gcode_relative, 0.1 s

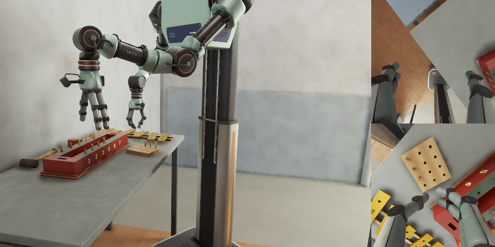R 157 -348 898, 6 6 -100, 100 -4 5, 14, tips 0 -16 146, 12 15 147, -12 15 146. L 601 154 1055, 0 0 -100, 0 -100 0, 126, tips 0 75 145, 12 -74 147, -12 -74 147. Base. Camera 923 969 1222, -63 -75 -20, -77 64 2

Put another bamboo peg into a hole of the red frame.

T1 G91 G1 X-10.5 Y5.1 Z-10.8
T2 G91 G1 X-0.2 Y0.3 Z0.0
